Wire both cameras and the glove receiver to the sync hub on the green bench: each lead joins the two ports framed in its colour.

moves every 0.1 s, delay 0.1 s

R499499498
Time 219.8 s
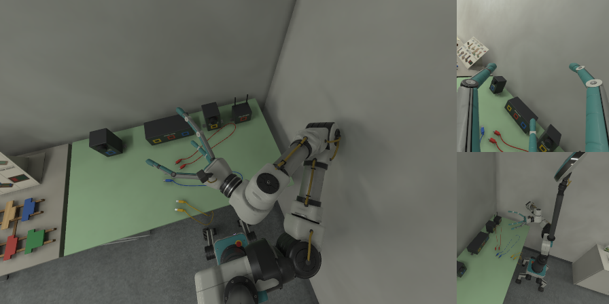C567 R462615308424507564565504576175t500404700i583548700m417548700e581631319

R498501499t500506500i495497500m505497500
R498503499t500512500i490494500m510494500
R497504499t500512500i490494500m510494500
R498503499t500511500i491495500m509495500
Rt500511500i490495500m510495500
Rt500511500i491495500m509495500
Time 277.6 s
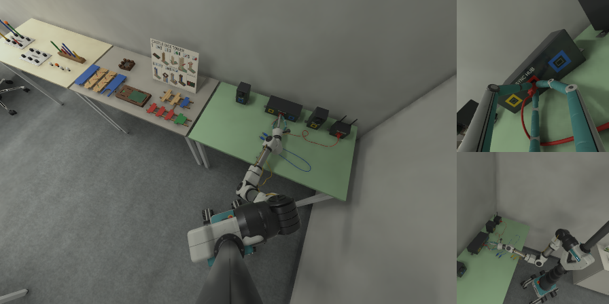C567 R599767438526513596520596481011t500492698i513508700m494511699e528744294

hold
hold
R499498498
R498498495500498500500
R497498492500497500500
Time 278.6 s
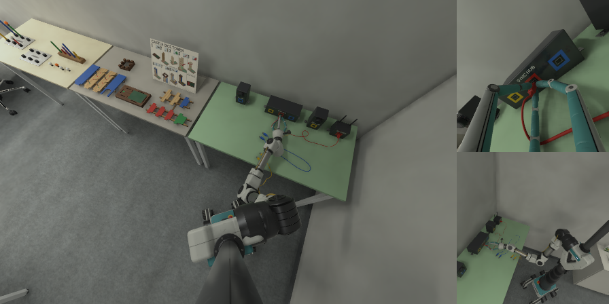C567 R597767434522513597521596482011t500492698i513508700m493511699e529746288

R498495477500482500500
R497494478500480500500
R497494483500482500500
R497494488500486500500e552502478
R498495493500491500500
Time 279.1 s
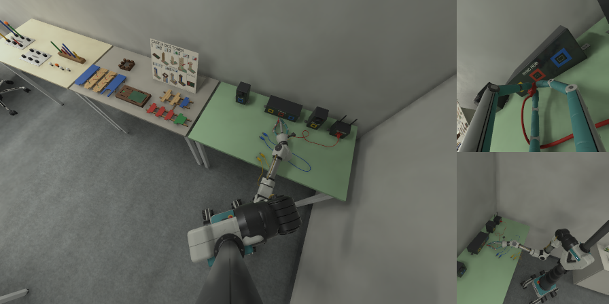C567 R595766427500513599525596487011t500492698i513508700m493511699e549751275

hold
R498498497501497500500
hold
hold
R500498499
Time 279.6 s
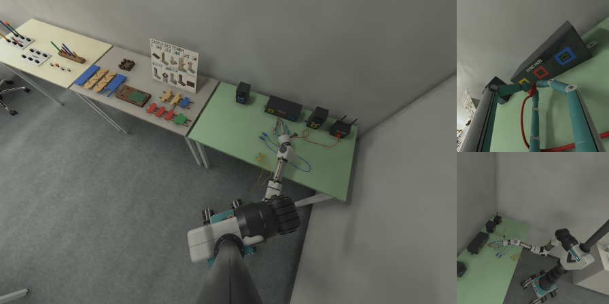C567 R593765425492513599526596490011t500492698i513508700m493511699e558751271

hold
hold
hold
R498492496499500495500
R495487494499499490500
R492482491498499484500
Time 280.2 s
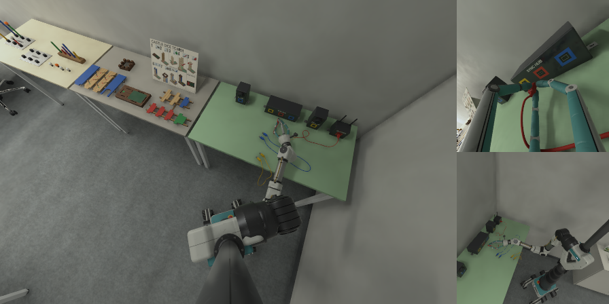C567 R593764425492513599528596490011t500492698i513508700m493511699e558751271

R489480490498498480500
R487482490498498478500
R486484491498497476500
R486487493498497476500
R486489494497497476500
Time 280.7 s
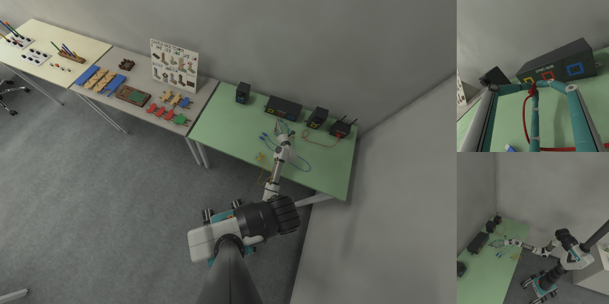C567 R589758422493518598554583488011t500492698i513508700m493511699e554752268

R485491495497497476500
R485493495497496476500
R484495495497496476500
R485497496497495476500
R484498497497495477500
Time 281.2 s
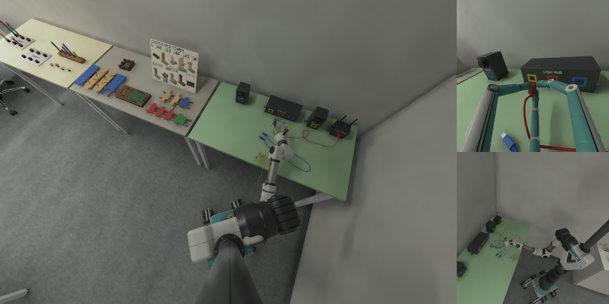C567 R583756420496524597579560489011t500492698i513508700m493511699e552752266

R485499498497495477500
R485501499497495477500
R485502499496494477500
R485503500496494477500
R486504500496494477500
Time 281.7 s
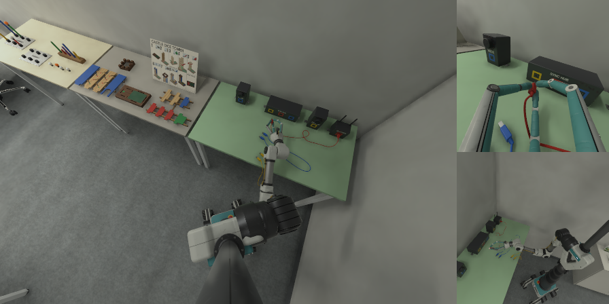C567 R578757419497530595595531493011t500492698i513508700m493511699e552752264

R486506501496494477500e510499501
R486507502496493477500e512499501
R487509503496493477500e513499503
R488511503496492477500
R489512505496492477500
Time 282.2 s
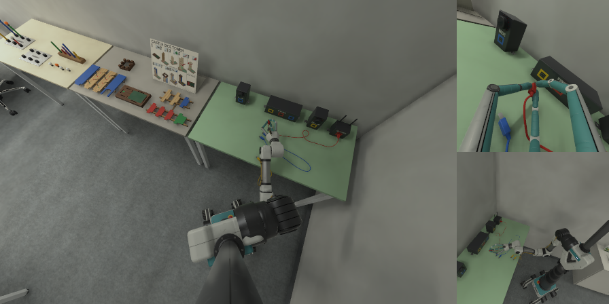C567 R573761420499536593600498501011t500492698i513508700m493511699e555752265

R489514506496492477500
R490516507496492478500
R492518508495492478500
R494518509496492481500
R496516508496493484500
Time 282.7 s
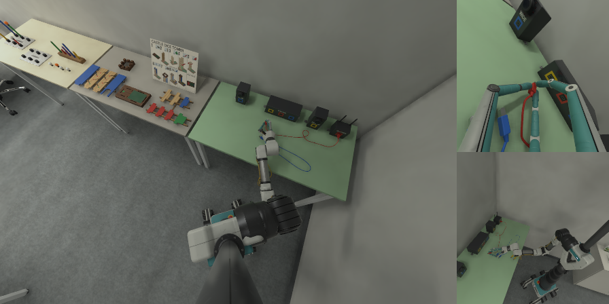C567 R569768423501541591594468513011t500492698i513508700m493511699e559751267

R497512507497495489500
R498508504498497492500
R499504502
R500502500
R499500500500499499500
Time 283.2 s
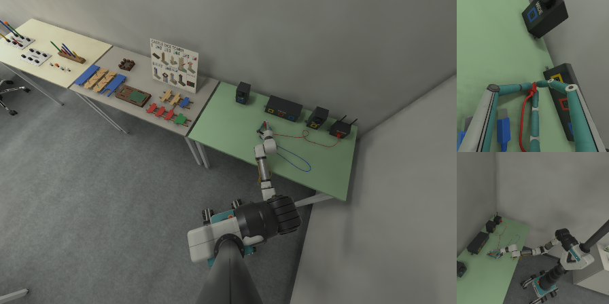C567 R568773426502544590587455520011t500492698i513508700m493511699e562751270

hold
hold
hold
Rt500505498m503493498
Rt500502500m501498500
Rt500499500m499500500
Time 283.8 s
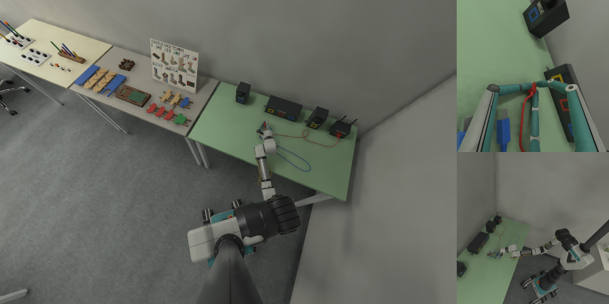C567 R568773426502544590587455521011t500492698i513508700m493511699e563751270

Rt500499500i501501500m499500500
Rt500498500i502501500m499501500
Rt500498500i503502500m498501500
Rt500496500i503502500m497501500
Rt500496500i501501500m496500500
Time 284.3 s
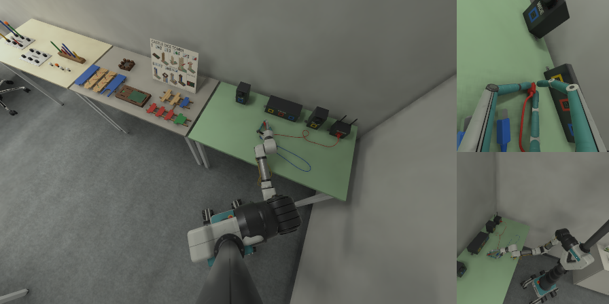C567 R568773426502544590587455521016t500489698i515509700m491513700e563751270

Rt500496501m496498500
Rt500497501i499499500m496497500
hold
Rt500498501m499498500
R500498498m499499500
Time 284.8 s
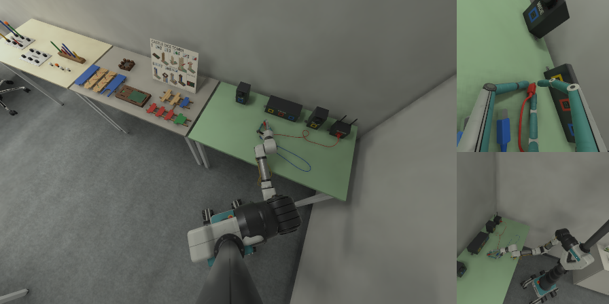C567 R568773426502544590587455521022t500483699i516509700m485510700e563751270

R500496494t500499500
R499494488
R499488476
R498483466
R498481463
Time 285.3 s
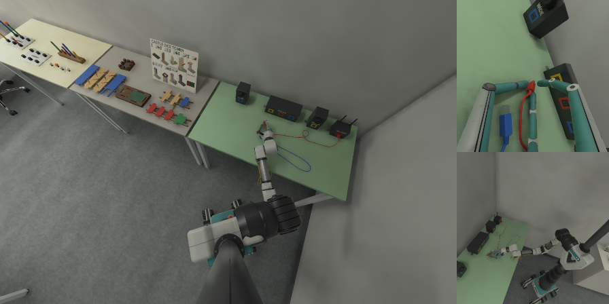C567 R568772423502544590587455521023t500482700i515509700m484509700e563751267

R499483466e507499471
R499487475e506499479
R499491483e505499486
R499494490e503499492
Re503499496
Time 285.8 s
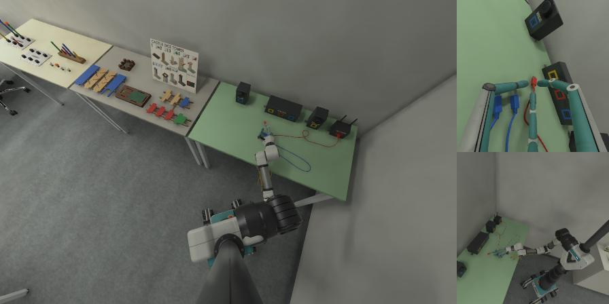C567 R568766411502544590587455521023t500482700i515509700m484509700e565751257

hold
R499498498
hold
hold
hold
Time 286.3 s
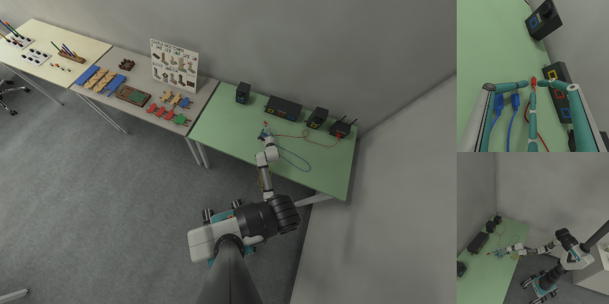C567 R568765410502544590587455521023t500482700i515509700m484509700e565751256

R501489499500499500500
R504478498500497500500
R513468495499492500500
R522468492499488500500
R528481492498484500500
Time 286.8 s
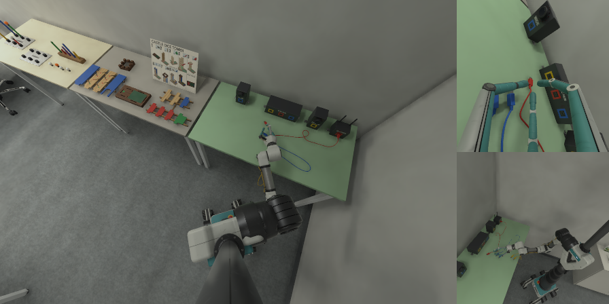C567 R569761410499544590586455523023t500482700i515509700m484509700e571750256

R529499494498482500500e590456494
R523514499498484500500e574459499
R515522503499488500500e552468503
R507520505500493500500
R502515504500496500500
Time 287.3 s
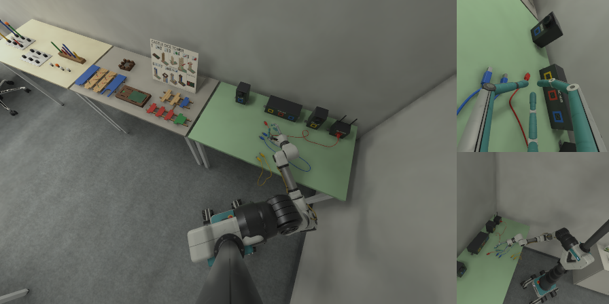C567 R577760409480547586579456542023t500482700i515509700m484509700e600736255

R499509502
R499504501
R499501500500499500500
hold
hold
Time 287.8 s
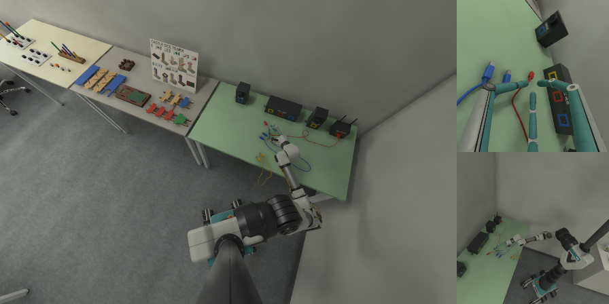C567 R578765410477547585578456545023t500482700i515509700m484509700e603734257

hold
hold
R496500507500499499500t500501500i499499500m501499500
R494503516499497499500t500510497i487492495m513492495
R490507527499495498500t500502500i497499500m503498500
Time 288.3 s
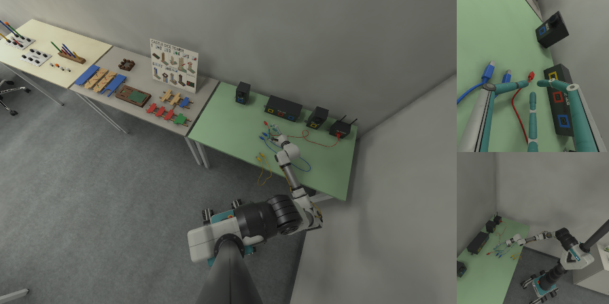C567 R577765411476547585577456546021t500483699i514508700m485509700e604733257

R489511532498492498500t500505499i493496498m507496498
R491514529498492497500t500516494i481489491m519489491
R494514522498492497500t500499501i503502501m497502501
R496513513499494498500
R497511507m493505503
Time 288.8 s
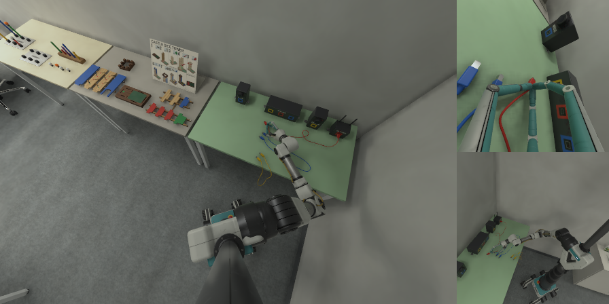C567 R573771422470550581571454554004t500490698i507503697m493504697e608729271

R498509502500498499500
R499507500
R499505499
R499507498
hold
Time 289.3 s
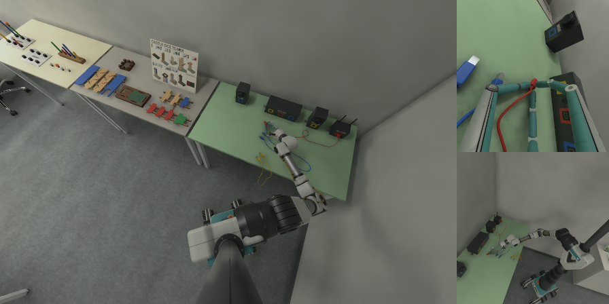C567 R573773424468550580569454556013t500488699i512507699m488507699e609727275

hold
Rt500496501
hold
Rt500495501
Rt500494501
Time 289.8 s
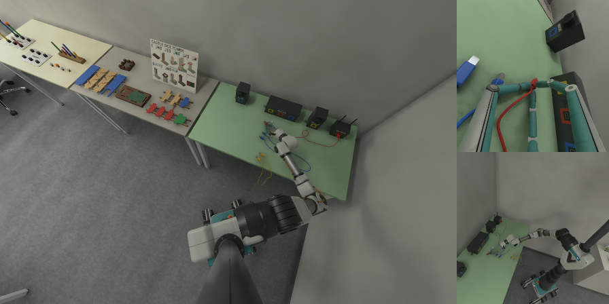C567 R573774424468551580569455557013t500489699i512507699m488507699e610726276

hold
Rt500494501
hold
Rt500503500i496498500m504498500
R499507498
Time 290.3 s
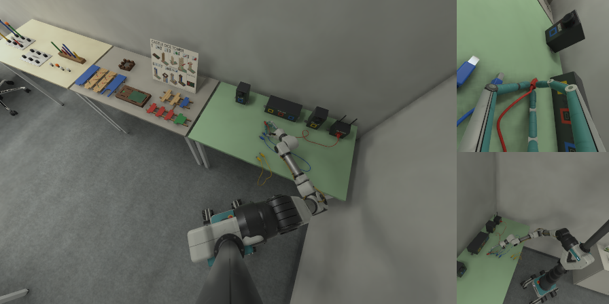C567 R573774424468551580569455557014t500486699i512507699m488507699e610726276

Rt500504500i496498500m504498500
Rt500497501i496497500m500499500
Rt500499500i498498499m502498499
Rt500504499i494496497m508495497
Rt500508497i489494495m514492494
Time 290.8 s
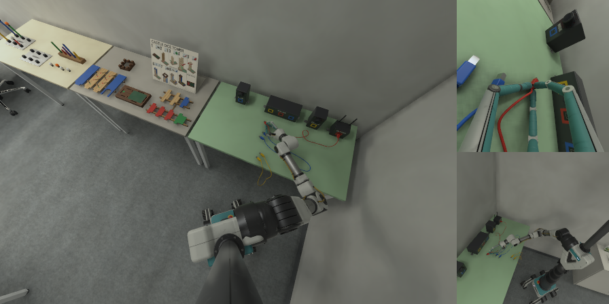C567 R573774424468551580569455557006t500492699i508505699m490506700e610726276

Rt500508497i488493495
hold
hold
hold
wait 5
Rt500504499i503501499
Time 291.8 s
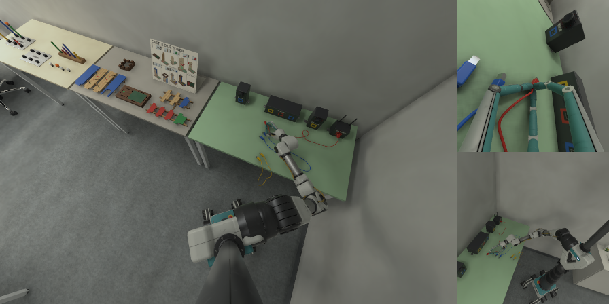C567 R573774424468551580569455557003t500493698i506504698m492506700e610727276

hold
Ri503502499m512491495
Ri503502500m510490496
Ri503503501m505493498
Rt500502499i505503501m504494498
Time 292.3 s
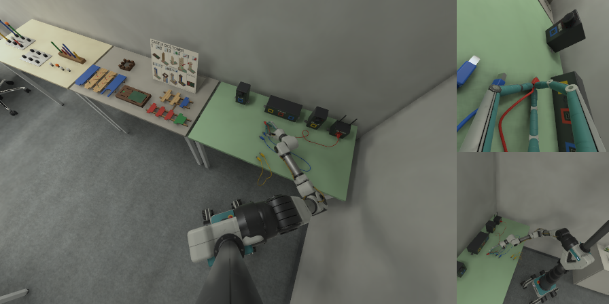C567 R573774424468551580569455557006t500493699i510506697m494507699e610727276

hold
hold
hold
R499501499i499500500
R499496499
R499485499
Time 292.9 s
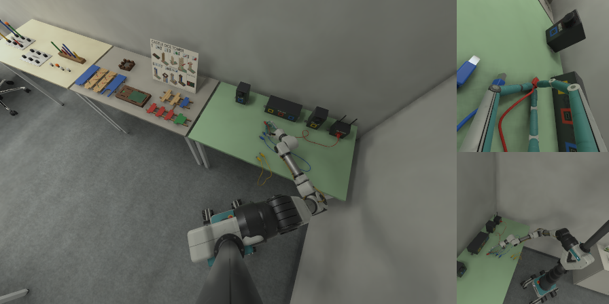C567 R573774424468551580569455557009t500493699i514509698m493507700e610726276

R499474498t500502499
R499470498
R499474498t500503499m505495498
R499483499
R499489499
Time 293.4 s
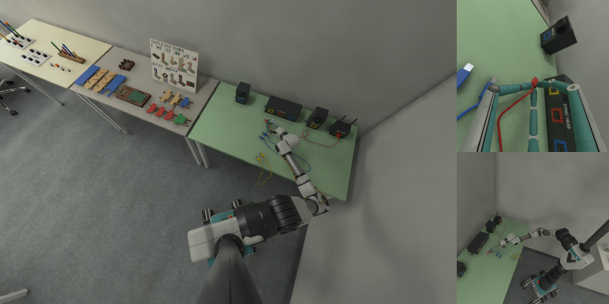C567 R573766423468550580569454556009t500491699i513509698m493506699e611725274

hold
hold
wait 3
Re500500501
Re490510500
R499498499e478520498
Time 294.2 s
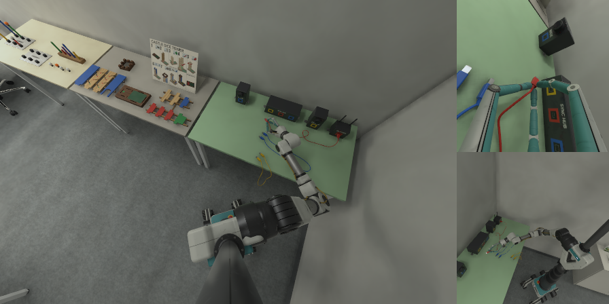C567 R573764423468550580569454556009t500491699i513509698m494506699e611725274

Re468527498
Re463529500
Re459529502
Re458527504
Re467519504
